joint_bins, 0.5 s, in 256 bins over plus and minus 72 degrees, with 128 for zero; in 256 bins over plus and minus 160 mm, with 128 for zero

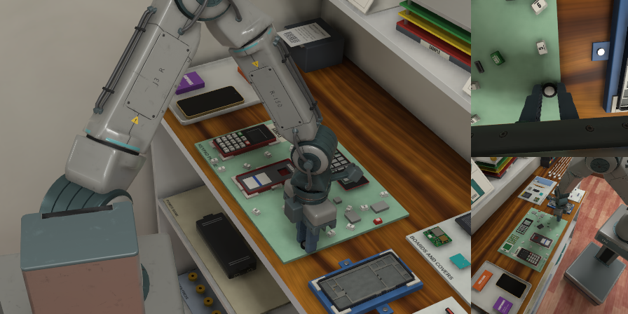R joints 42 43 -36 124 52 30 -45, 185 -390 22, 0 0 -100, -96 -28 0, 21. Torso joints 566. Base. Camera -818 -54 1094, 76 -15 -64, -19 -98 0

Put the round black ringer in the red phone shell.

112 126 121 121 119 137 149 39 128 128 128 128
